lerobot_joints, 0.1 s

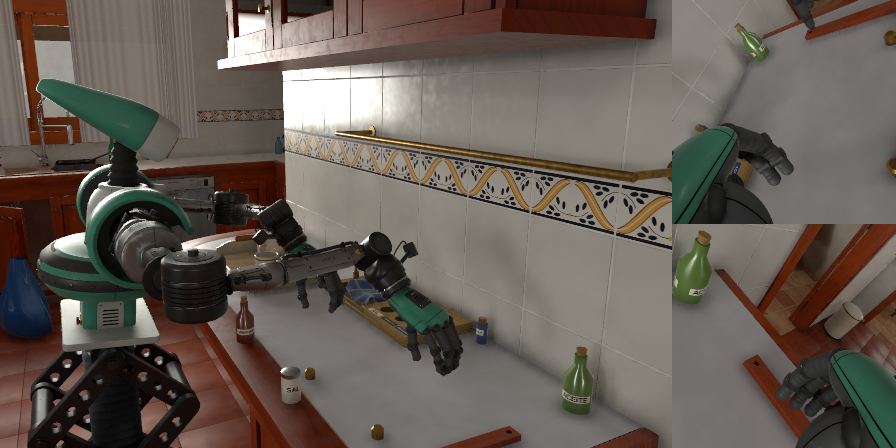R joints 68 89 -62 102 49 -78 85, 479 -563 120, 11 -2 -99, 41 -91 7, 54, tips 15 13 124, 21 81 126, 4 81 126, -13 81 122, -28 84 109. L joints 87 -2 -82 92 54 -70 47, 399 -243 125, 2 -4 -100, -65 76 -4, 50, tips 15 -15 125, 23 -81 126, 6 -80 126, -10 -40 66, -21 -39 59. Torso joints 263. Base. Camera -87 -1312 591, 43 87 -23, 90 -45 -1
{"right_j1.pos": 67.5, "right_j2.pos": 88.8, "right_j3.pos": -62.2, "right_j4.pos": 101.6, "right_j5.pos": 49.5, "right_j6.pos": -78.2, "right_j7.pos": 84.6, "right_grip.pos": 56, "right_thumb_x.pos": 14.7, "right_thumb_y.pos": 12.5, "right_thumb_z.pos": 124.3, "right_index_x.pos": 21.0, "right_index_y.pos": 81.0, "right_index_z.pos": 125.6, "right_middle_x.pos": 3.6, "right_middle_y.pos": 81.2, "right_middle_z.pos": 125.6, "right_ring_x.pos": -12.9, "right_ring_y.pos": 81.4, "right_ring_z.pos": 121.7, "right_little_x.pos": -27.7, "right_little_y.pos": 83.8, "right_little_z.pos": 109.2, "left_j1.pos": 87.0, "left_j2.pos": -2.3, "left_j3.pos": -82.1, "left_j4.pos": 92.2, "left_j5.pos": 53.7, "left_j6.pos": -69.8, "left_j7.pos": 46.8, "left_grip.pos": 53, "left_thumb_x.pos": 15.2, "left_thumb_y.pos": -14.9, "left_thumb_z.pos": 124.7, "left_index_x.pos": 23.4, "left_index_y.pos": -81.1, "left_index_z.pos": 125.7, "left_middle_x.pos": 6.3, "left_middle_y.pos": -79.7, "left_middle_z.pos": 125.6, "left_ring_x.pos": -10.4, "left_ring_y.pos": -40.5, "left_ring_z.pos": 65.6, "left_little_x.pos": -21.2, "left_little_y.pos": -39.1, "left_little_z.pos": 59.3, "t1.pos": 263.1, "forward.pos": 0.0, "left.pos": 0.0, "turn_left.pos": 0.0}

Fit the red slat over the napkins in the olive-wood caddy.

{"right_j1.pos": 67.6, "right_j2.pos": 87.4, "right_j3.pos": -62.2, "right_j4.pos": 94.0, "right_j5.pos": 50.0, "right_j6.pos": -80.5, "right_j7.pos": 86.7, "right_grip.pos": 57, "right_thumb_x.pos": 14.7, "right_thumb_y.pos": 11.5, "right_thumb_z.pos": 124.3, "right_index_x.pos": 21.0, "right_index_y.pos": 81.5, "right_index_z.pos": 125.6, "right_middle_x.pos": 3.6, "right_middle_y.pos": 81.4, "right_middle_z.pos": 125.6, "right_ring_x.pos": -12.9, "right_ring_y.pos": 81.9, "right_ring_z.pos": 121.7, "right_little_x.pos": -27.7, "right_little_y.pos": 84.1, "right_little_z.pos": 109.2, "left_j1.pos": 90.6, "left_j2.pos": -8.2, "left_j3.pos": -86.4, "left_j4.pos": 87.6, "left_j5.pos": 57.8, "left_j6.pos": -65.6, "left_j7.pos": 47.0, "left_grip.pos": 52, "left_thumb_x.pos": 15.4, "left_thumb_y.pos": -14.5, "left_thumb_z.pos": 124.7, "left_index_x.pos": 23.4, "left_index_y.pos": -80.0, "left_index_z.pos": 125.7, "left_middle_x.pos": 6.3, "left_middle_y.pos": -79.6, "left_middle_z.pos": 125.5, "left_ring_x.pos": -10.5, "left_ring_y.pos": -40.5, "left_ring_z.pos": 65.7, "left_little_x.pos": -20.6, "left_little_y.pos": -39.1, "left_little_z.pos": 59.4, "t1.pos": 263.6, "forward.pos": 0.0, "left.pos": 0.0, "turn_left.pos": 0.0}
